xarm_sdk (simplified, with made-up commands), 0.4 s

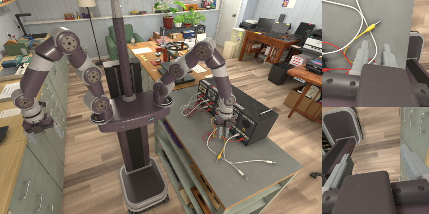R 150 -436 302, 0 0 -100, 0 -100 0, 94. L 377 408 188, 21 -5 -98, -23 -97 0, 27. Base. Camera 831 -154 889, -73 30 -62, 39 92 0
right.set_servo_cartesian([149.6, -435.9, 302.3, -179.9, 0.0, 0.0])
right.set_gripper_position(850)
left.set_servo_cartesian([377.1, 408.0, 188.3, -179.9, -12.3, -13.5])
left.set_gripper_position(244)
base.move(0.0, 0.0, 0.0)

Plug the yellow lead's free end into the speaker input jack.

right.set_servo_cartesian([150.1, -434.8, 302.6, -179.9, 0.1, 0.0])
left.set_servo_cartesian([386.6, 414.7, 113.1, -180.1, -14.0, -38.5])
base.move(-0.1, 0.1, 0.0)
